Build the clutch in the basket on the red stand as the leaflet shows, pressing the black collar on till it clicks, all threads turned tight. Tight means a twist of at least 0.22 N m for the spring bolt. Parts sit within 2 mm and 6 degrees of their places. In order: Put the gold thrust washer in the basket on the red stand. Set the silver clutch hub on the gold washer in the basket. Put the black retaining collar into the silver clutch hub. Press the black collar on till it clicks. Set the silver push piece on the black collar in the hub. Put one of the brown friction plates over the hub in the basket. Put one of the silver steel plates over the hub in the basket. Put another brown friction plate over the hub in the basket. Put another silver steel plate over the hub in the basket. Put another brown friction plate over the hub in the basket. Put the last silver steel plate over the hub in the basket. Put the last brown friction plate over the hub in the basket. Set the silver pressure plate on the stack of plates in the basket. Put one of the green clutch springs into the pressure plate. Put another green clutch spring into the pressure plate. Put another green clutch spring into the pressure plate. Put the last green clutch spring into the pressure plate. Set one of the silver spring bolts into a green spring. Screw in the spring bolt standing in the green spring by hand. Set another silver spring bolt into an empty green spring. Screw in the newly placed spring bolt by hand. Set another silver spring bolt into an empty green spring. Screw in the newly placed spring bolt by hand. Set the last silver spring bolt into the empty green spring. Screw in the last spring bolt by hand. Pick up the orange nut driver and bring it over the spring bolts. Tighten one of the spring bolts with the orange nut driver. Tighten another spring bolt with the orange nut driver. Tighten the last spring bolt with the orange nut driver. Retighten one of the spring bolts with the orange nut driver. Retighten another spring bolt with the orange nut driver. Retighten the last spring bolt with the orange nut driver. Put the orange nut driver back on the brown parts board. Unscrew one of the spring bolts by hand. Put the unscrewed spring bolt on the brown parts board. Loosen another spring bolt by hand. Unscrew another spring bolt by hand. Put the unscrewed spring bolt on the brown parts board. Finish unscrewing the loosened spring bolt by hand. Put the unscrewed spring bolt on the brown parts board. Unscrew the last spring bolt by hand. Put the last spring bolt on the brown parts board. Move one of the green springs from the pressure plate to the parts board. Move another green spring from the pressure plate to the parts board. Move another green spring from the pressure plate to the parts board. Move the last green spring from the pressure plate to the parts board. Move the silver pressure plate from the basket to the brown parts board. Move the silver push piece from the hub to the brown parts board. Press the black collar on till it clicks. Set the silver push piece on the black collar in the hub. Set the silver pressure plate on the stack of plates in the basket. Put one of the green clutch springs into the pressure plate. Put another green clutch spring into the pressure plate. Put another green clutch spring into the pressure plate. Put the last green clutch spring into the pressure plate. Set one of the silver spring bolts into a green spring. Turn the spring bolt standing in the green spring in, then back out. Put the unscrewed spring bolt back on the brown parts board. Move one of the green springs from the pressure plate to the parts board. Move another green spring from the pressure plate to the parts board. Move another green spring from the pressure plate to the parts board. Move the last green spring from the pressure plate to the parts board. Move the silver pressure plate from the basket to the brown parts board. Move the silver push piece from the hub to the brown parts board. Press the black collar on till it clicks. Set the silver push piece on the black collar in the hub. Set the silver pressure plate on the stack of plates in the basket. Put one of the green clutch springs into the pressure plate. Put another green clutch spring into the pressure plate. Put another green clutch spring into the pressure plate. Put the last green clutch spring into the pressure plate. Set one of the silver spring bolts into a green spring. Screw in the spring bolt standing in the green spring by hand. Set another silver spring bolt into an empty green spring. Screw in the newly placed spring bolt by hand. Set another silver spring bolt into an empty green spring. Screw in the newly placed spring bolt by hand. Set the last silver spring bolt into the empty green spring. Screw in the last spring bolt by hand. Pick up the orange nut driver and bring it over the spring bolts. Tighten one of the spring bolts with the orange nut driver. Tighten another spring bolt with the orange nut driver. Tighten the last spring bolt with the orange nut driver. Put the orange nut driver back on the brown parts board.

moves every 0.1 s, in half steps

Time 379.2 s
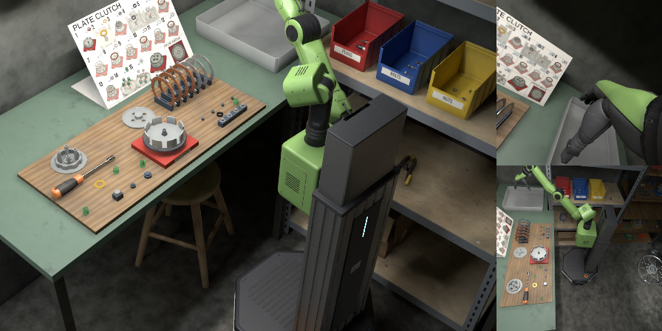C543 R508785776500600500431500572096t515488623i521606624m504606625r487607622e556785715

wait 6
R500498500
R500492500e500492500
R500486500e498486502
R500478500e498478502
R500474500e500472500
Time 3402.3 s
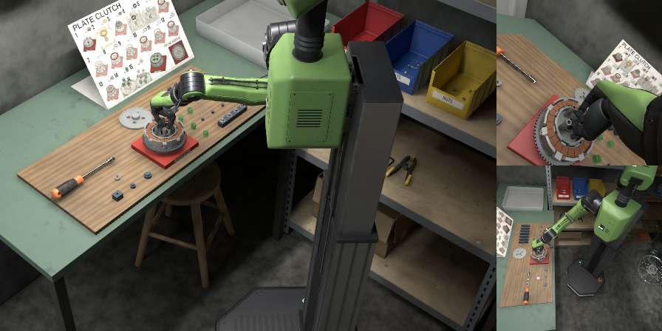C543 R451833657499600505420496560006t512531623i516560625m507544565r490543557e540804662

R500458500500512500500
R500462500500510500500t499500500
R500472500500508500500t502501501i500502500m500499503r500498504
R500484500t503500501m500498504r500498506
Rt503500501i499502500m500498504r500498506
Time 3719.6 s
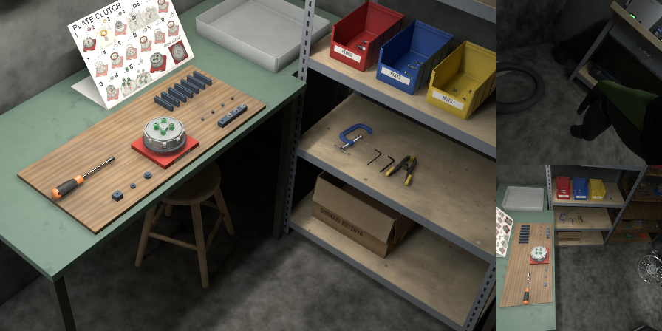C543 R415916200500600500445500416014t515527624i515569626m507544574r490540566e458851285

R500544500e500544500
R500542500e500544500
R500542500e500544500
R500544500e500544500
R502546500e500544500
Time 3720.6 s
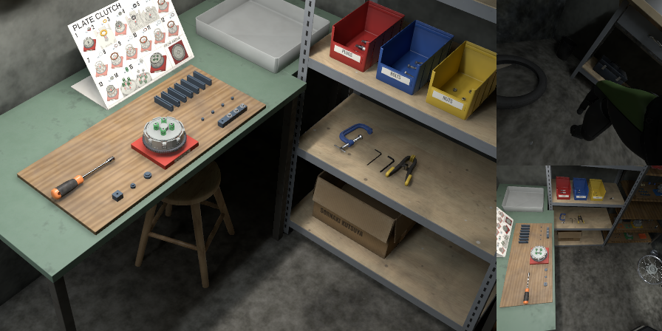C543 R415938200500600500445500416014t515527624i515569626m507544574r490540566e458874285

R500544500e500544500
R500542500e500544500
R500536500e500544502
R500528500e500542502
R502522500e500530502
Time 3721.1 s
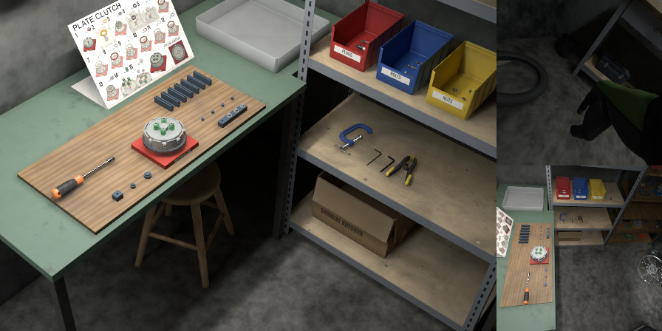C543 R415948200500600500445500417014t515527624i515569626m507544574r490540566e458885286

R502516500e500518500
hold
R500504500
hold
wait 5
R500502500
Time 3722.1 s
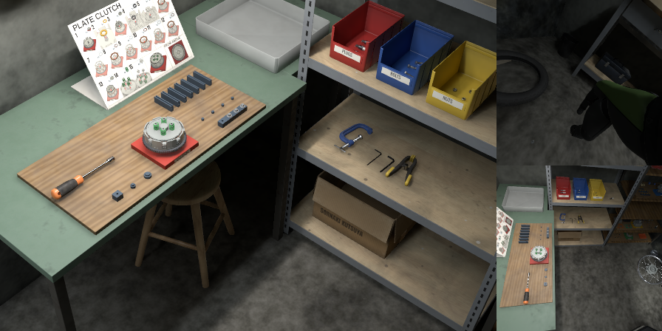C543 R415949200500600500445500416014t515527624i515569626m507544574r490540566e458887286

R500506500e500508500
R500514500e500514500
R500520500e500522500
R500528500e500528500
R500534500e500536500
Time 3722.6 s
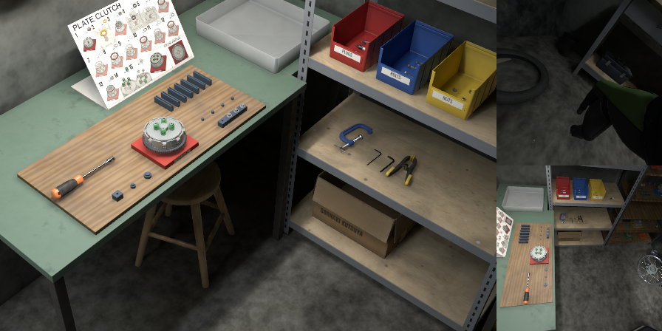C543 R415954200500600500445500416014t515527624i515569626m507544574r490540566e458891286

R500540500e500542500
R500546500e500544500
R500552500e500544498
R500554500e500542498
R500548500e500542500
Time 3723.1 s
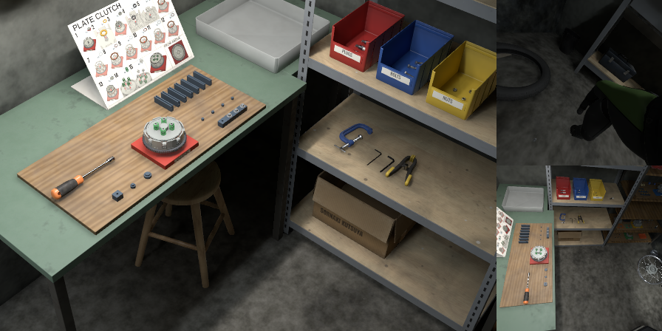C543 R415967200500600500445500416014t515527624i515569626m506544574r490540566e458902285

R500546500e500542500
R500544500e500544500
R500544500e500544500
R500542500e500544500
R500540500e500544502
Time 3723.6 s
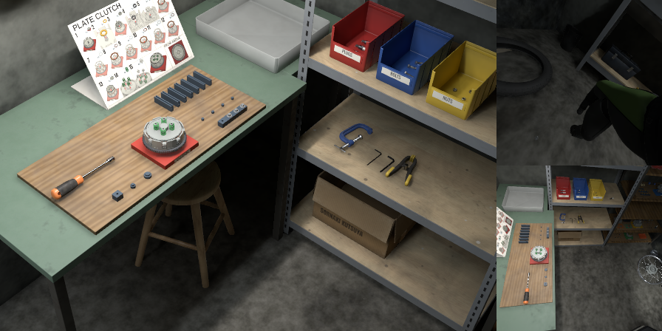C543 R415978200500600500445500416014t515527624i515569626m507544574r490540566e458913285

R500542500e500544500
R500546500e500544500
R500546500e500544500
R502542500e500544500
R502540500e500544502
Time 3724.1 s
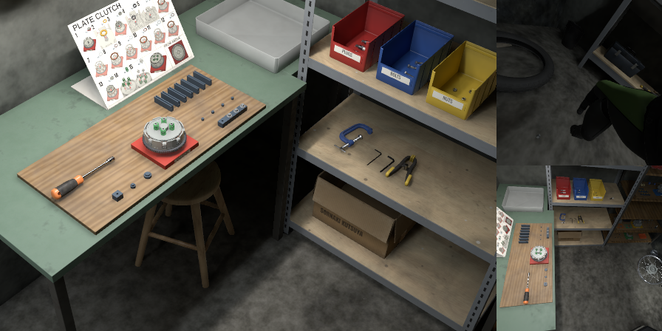C543 R415989200500600500445500416014t515527624i515569626m507544574r490540566e458925285

R500544500e500544500
R500544500e500544500
R500542500e500544500
R500544500e500544500
R500546500e500544500
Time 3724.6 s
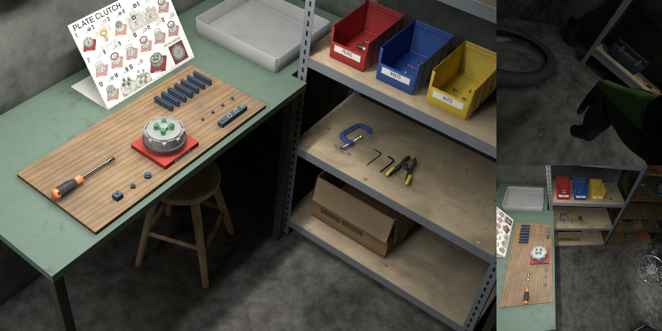C543 R415999200500600500445500416014t515527624i515569626m507544574r490540566e458936285

R500544500e500544500
R500544500e500544500
R500544500e500544500
R500546500e500544500
R500542500e500544500
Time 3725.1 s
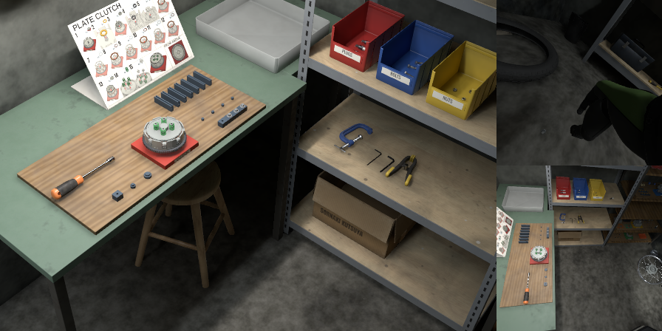C543 R415999200500600500445500416014t515527624i515569626m507544574r490540566e458947285

R500544500e500544500
R500544500e500544500
R500544500e500544500
R500544500e500544500
R500542500e500544500
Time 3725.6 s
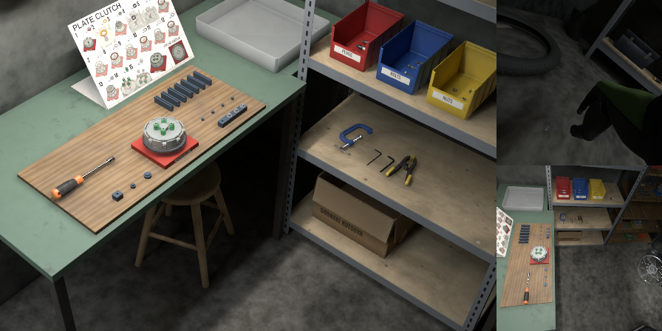C543 R415999200500600500445500416014t515527624i515569626m507544574r490540566e458959285

R500542500e500544500
R500542500e500544500
R500544500e500544500
R500544500e500544500
R500544500e500544500
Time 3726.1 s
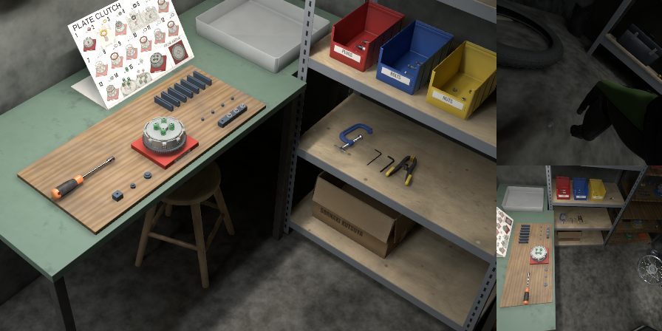C543 R415999200500600500445500416014t515527624i515569626m507544574r490540566e458970285

R500544500e500544500
R500544500e500544500
R500538500e500544502
R500532500e500544502
R500526500e500536502
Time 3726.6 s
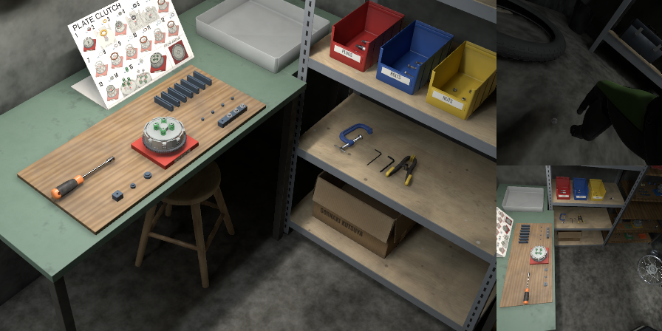C543 R415999200500600500445500417014t515527624i515569626m506544574r490540566e458981285

R500520500e500524502
R500510500e500512500
hold
hold
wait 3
Rt500499500i500502500
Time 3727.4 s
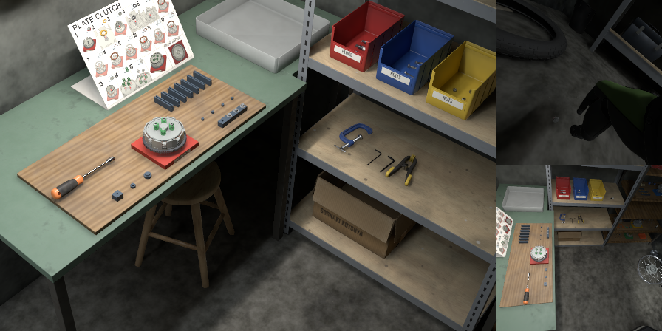C543 R415999200500600500445500417014t515527624i515569626m506544574r490540566e458985286

Rt500491502i499512502
Rt500477502i499525501
Rt500467500i500532497
Rt500470497i501525495
hold
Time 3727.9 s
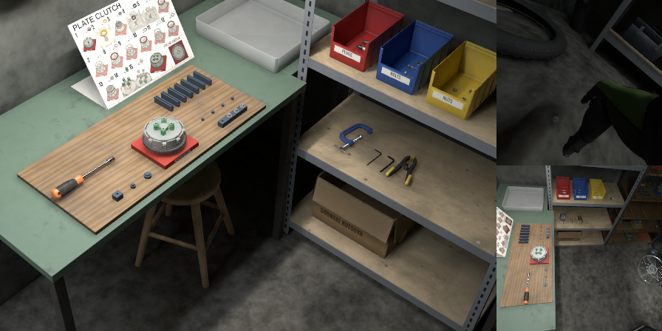C543 R415999200500600500445500417066t515492624i515604624m506544574r490540566e458985286

hold
hold
hold
R491506511500498504500t500508501i500492502
R479512523501496510500t500511501i500488502
R462520540501492516500t500513501i500489502
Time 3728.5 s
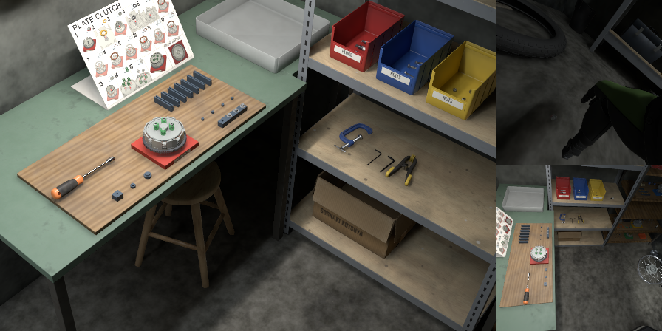C543 R413999202497600500446499416061t515495624i515599625m506544574r490540566e458985287

R449524553501488522500t500511497i500487495
R441526563503486526500t500511490i500488490
R440522565504484528500t501513483i501488484
R440518567504482530500i501490487
R442516567506482530500t501511491i501490492
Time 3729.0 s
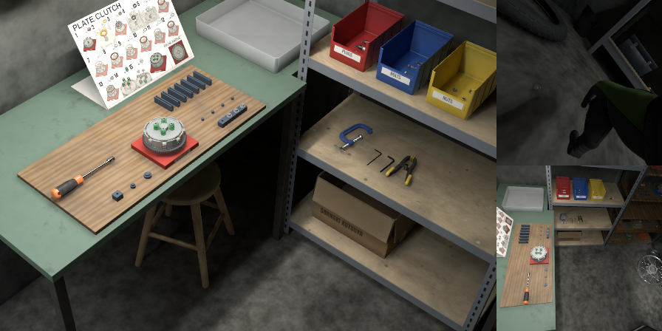C543 R398999217475597501459490409032t516515610i516579610m506544574r490540566e452985300

R446512565506482528500t501511497i501490498
R450510565505482526500t501510499i501489500
R460518570505482526500t501509500i501495500
R470526576507480524500i501494500
R481534583511480521500t500504500
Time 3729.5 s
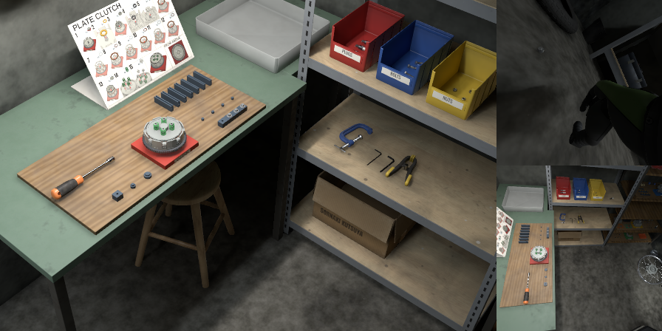C543 R386999235453588500477488403011t517529607i518566608m506544574r490540566e448983313

R487536587511480519500t499495499i500498499
R491536591511480519500t500498498i501495498m500500498r500500498
R495532592511480519500t500501500i500499500m500500501r501500500
R495526590511478519500t500502500i500498500m499500500r500500499
R497522588511480517500t500501501i499502501m500500501r500500501
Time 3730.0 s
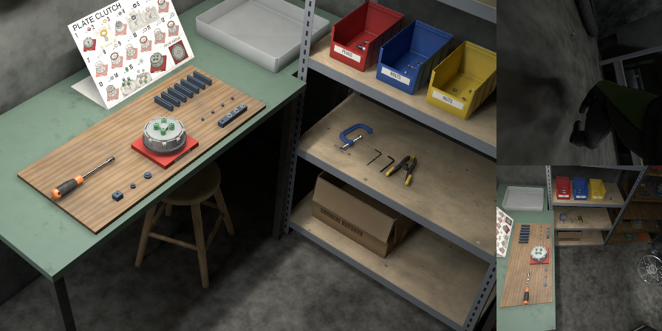C543 R383999258438579498497495400008t517529606i518562607m506544574r490540565e447980326

R498514568509484514500t500502500
R499510548507488510500
R499504522
hold
R500500500
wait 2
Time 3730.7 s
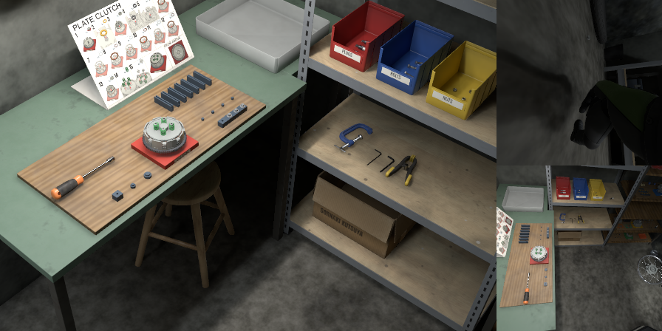C543 R383999269433574496506500400007t517531606i518563608m507544574r490540566e447978332

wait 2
B500500503
B500500512
B500500526
R500500498 B500500541
B500500554
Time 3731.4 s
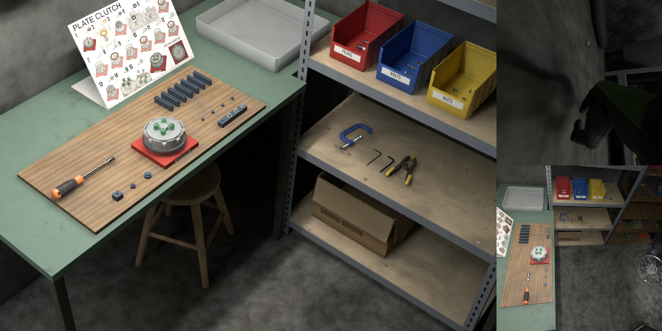C543 R385999260434574491513500401007t517531606i518563608m507544574r490540566e445978327

B500500564
R502500498 B500500572
B500500576
B500500579
B500500578
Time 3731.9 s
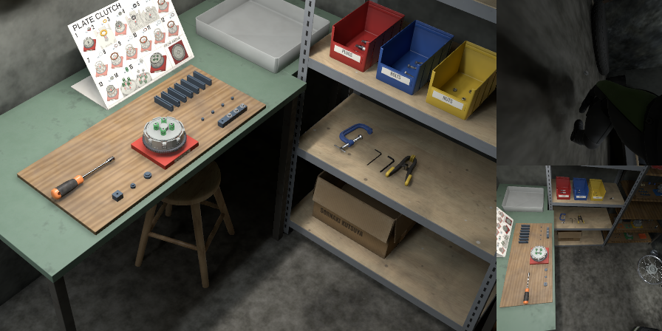C543 R400999226438574475537500407007t517531606i518563608m507544574r490540566e441979307

B500500575
B500500569
B500500561
B500500550
B500500537
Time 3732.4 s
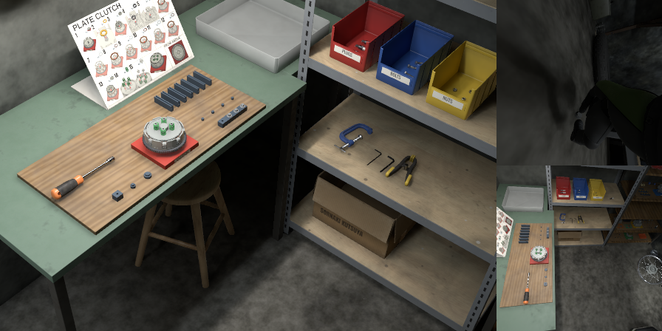C543 R421999200445574461558500418007t517531606i518563608m507544574r490540566e442979288

R498498502 B500500523
hold
R496500502
hold
hold
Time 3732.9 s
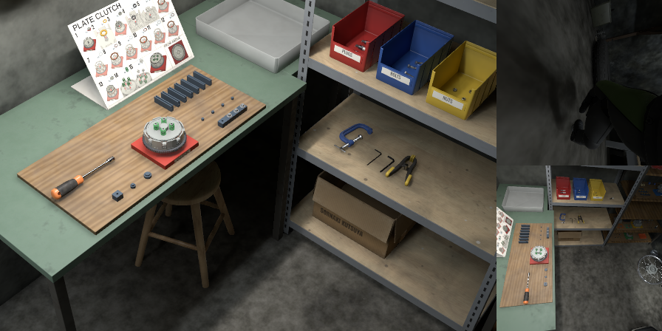C543 R425999196447574459561500421007t517531606i518563608m507544574r490540566e443978285

hold
hold
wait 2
R492496494
R483492491498500502500
R479490487
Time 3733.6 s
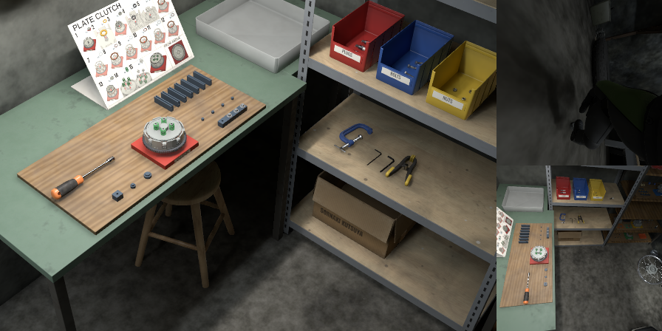C543 R423999196446574459561500421007t517531606i518563608m507544574r490540566e442978284

R483492487498500502500
R489494489498500502500
R496498494
hold
hold
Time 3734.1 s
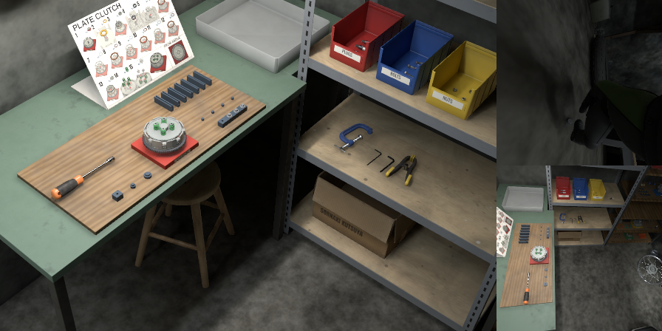C543 R421999194445573458561500421007t517531606i518563608m507544574r490540566e441978283

hold
R498504500498498502500
R496510498496494504500
R496512498494492506500
R496512498494492508500
R496512500492492508500
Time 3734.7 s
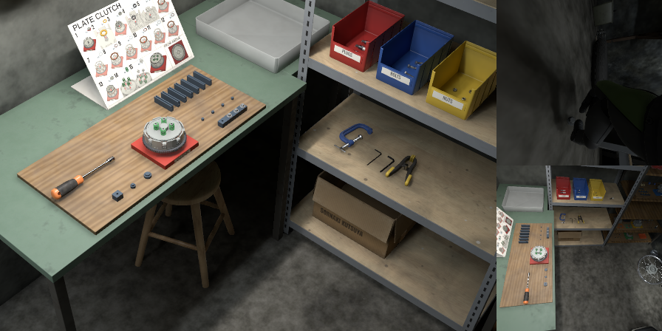C543 R420999193444568453565500424007t517531606i518563608m507544574r490540566e443979280

R496514500492492508500
R496512500492494508500
R498510498494494508500
R496508496494496506500
R496508494
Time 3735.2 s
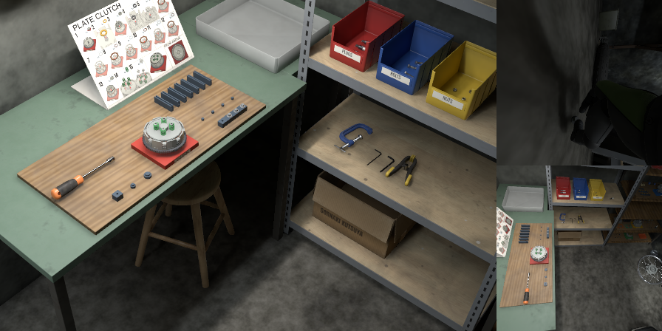C543 R419999193443562446569500427007t517531606i518563608m507544574r490540566e446980275

R494508492496500502500
R494508492498500504500
R494506492498500504500
R496504494498500504500
R498502496
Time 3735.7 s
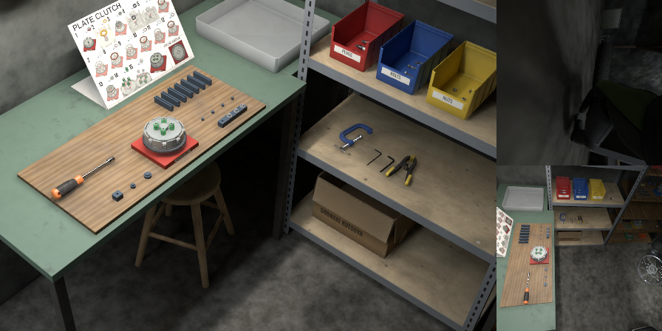C543 R417999191441558444569500427007t517531606i518563608m507544574r490540566e448981269

hold
hold
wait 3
Rt500504500i500496500
Ri501495500
Rt501504500i501495500
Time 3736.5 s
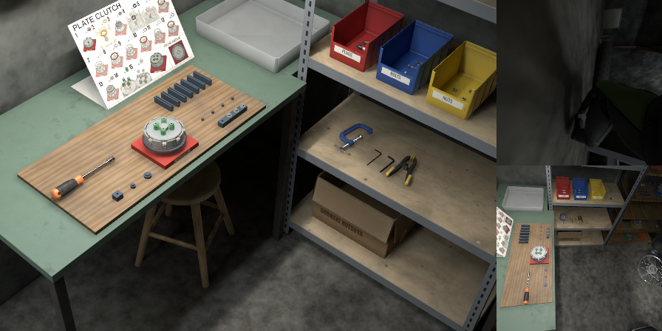C543 R417999191441558444569500427002t517534606i518559608m507544574r490540566e448981268

Ri501495500
Rt500502500i500495500
Rt500498499i500499499
Rt500500498i500498498m500500499r500500499
Rt501503497i501497497m500500497r500500497
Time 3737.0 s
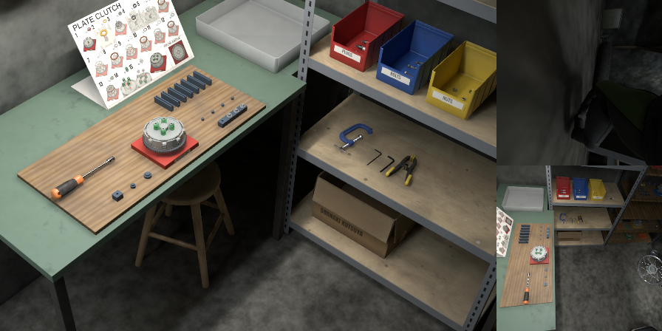C543 R417999191441558444569500427001t518534606i519556607m507544573r490540565e448981268

hold
R500500500t500504499i500496499m500500497r500500497
Rm500500497r500500497
Ri501496499m500500497
Rt500505499i501495498m500500497r500500497
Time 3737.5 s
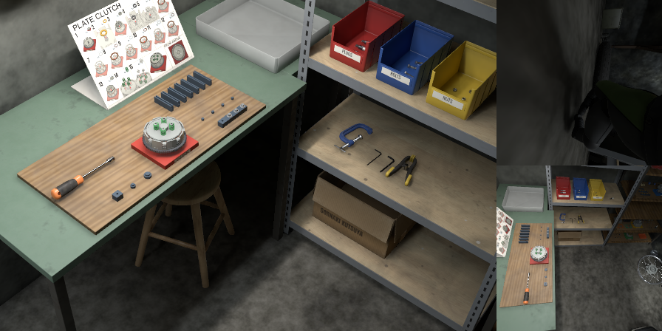C543 R417999191441558444569500427000t518535606i519556608m507544568r490540561e448981268

Rm500500497
Rm500500497r500501497
hold
Rm500500497r500501498
hold
hold
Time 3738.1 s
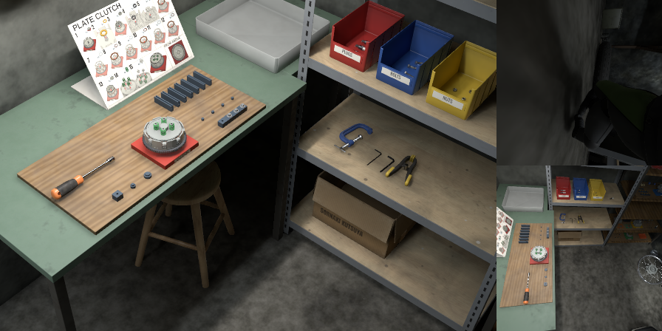C543 R417999191441558444569500427000t517535606i519556608m507544563r490542557e448981268

R500496502500500498500t501505498i501494497m500501499r500501499
R500490502502500496500
R500486504504500496500r500501499
R502482504506500496500
R504480504506502494500
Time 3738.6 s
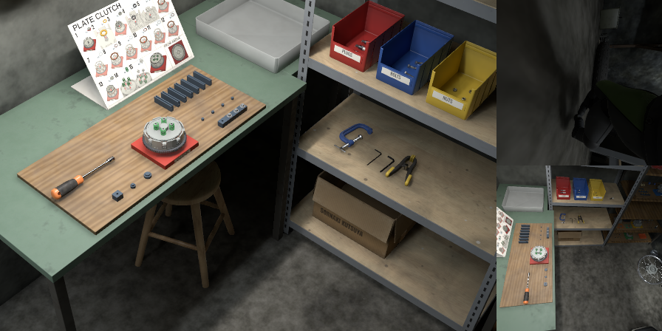C543 R417999191442561446569500427000t517535606i519556608m507545562r490543556e445980274

R504476502506504492500
R504476502506504492500
R504478502506504494500
R502486504
hold
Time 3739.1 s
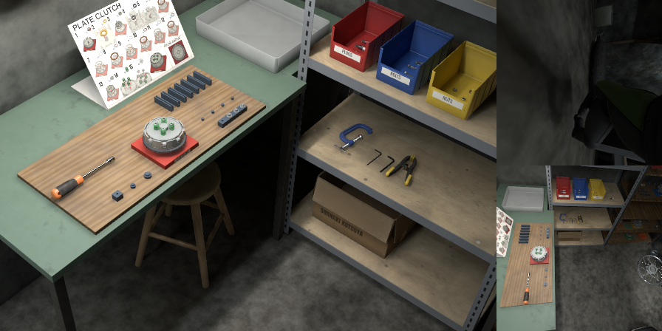C543 R418999192444567451566500425000t518535606i519556608m507545562r490543556e441978281

hold
hold
hold
R500496500
R500484500e500486500
R500468500e502468498
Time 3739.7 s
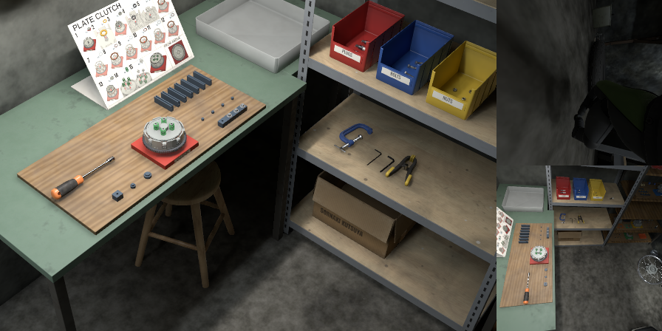C543 R418999192444567451566500425000t518535606i519556608m507545562r490543556e440977282

R500454500e500454500
R502446500e494450508
R500446500e492450508
R500450500e496452504
R500454502e500454502
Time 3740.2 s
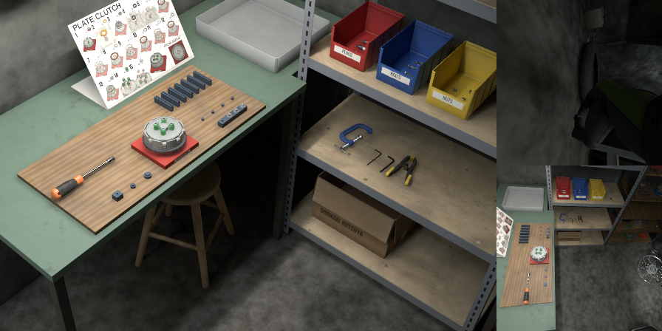C543 R418999192445567451567500425000t518535606i519556608m507545562r490543556e440964282

R500452500e498452502
R502454500e500454502
R500460500e504458496
R500472500e510466491
R500486500e506482494
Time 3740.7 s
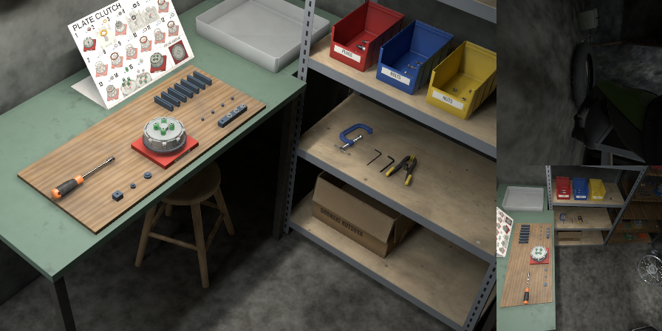C543 R418999192444567450566500425000t518535606i519556608m507545562r490543556e440953281

hold
hold
hold
hold
R510498493502504496500
R519498483502508492500
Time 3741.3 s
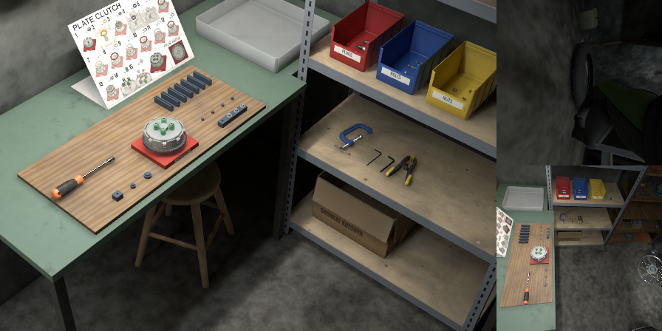C543 R419999192444567451566500425000t518535606i519556608m507545562r490543556e441953281

R536496470503512488500
R552492459505516484500
R562488454507520480500
R566486454507520478500
R566482456507520476500
